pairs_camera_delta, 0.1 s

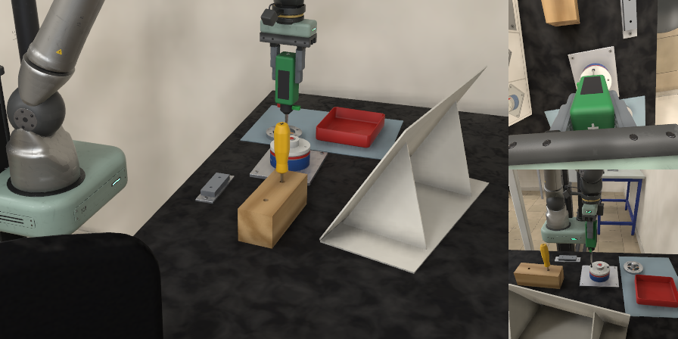R 71 -202 1526, 0 90 43, -91 -18 37, 42. Camera 1441, 0 -90 -44

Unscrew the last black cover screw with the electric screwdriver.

position x=+1 y=+0 z=+0 rotation rx=+0.0 ry=+0.0 rz=-0.1 grip=-10
